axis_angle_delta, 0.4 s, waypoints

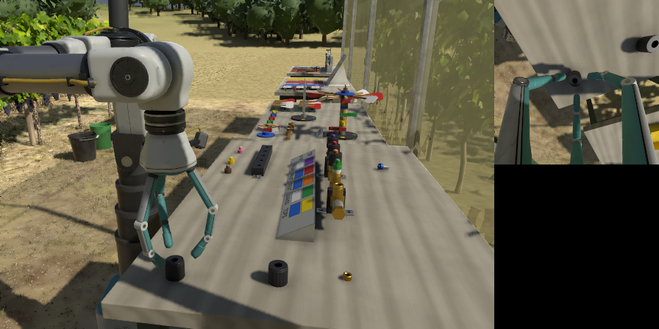R 219 -589 51, 0 0 -100, 46 -89 0, 52, tips 0 -32 199, 28 16 199, -28 16 200. Base. Camera 328 -1156 387, 2 95 -31, 100 -2 0

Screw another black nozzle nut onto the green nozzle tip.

position: 0.0 0.2 -1.3; rotation: -0.65 0.74 -0.18 0.1; gripper: 4.7; thumb: 0.0 0.5 0.0; index: -0.4 -0.2 0.0; middle: 0.4 -0.3 0.0
base: 0.0 0.0 0.0
